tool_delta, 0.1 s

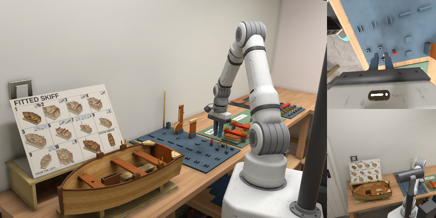R 292 600 1497, -1 100 -1, -65 0 76, 17. Camera 698, 1 30 95, 100 -4 0

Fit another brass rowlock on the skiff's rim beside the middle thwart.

R471509519500499500500
